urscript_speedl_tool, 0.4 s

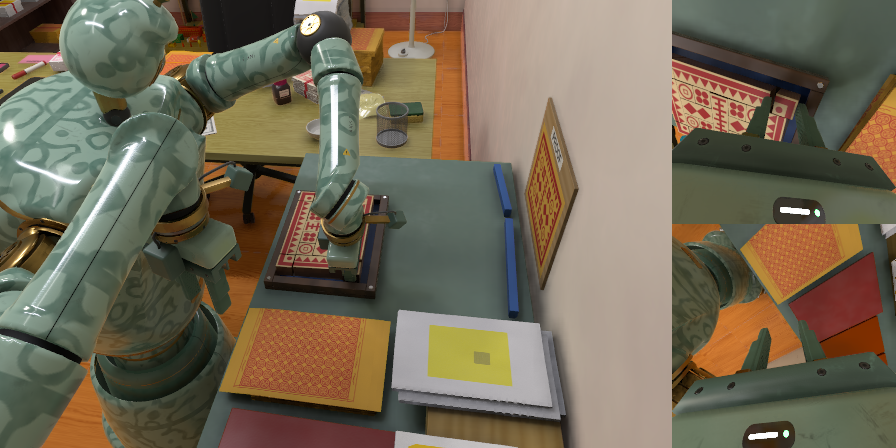R -189 470 392, 0 100 -1, 87 0 -49, 39. L -12 667 615, 6 97 25, -16 26 -95, 35. Base. Camera 1511, -4 68 74, 100 6 0

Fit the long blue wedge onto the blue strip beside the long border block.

speedl(in_tool([0.000, 0.000, 0.000, 0.00, 0.00, 0.00]), a=5) # right
rq_move(164) # right
speedl(in_tool([0.001, -0.013, 0.003, 0.00, 0.00, 0.00]), a=5) # left
rq_move(174) # left
set_base([0.000, 0.000, 0.000])
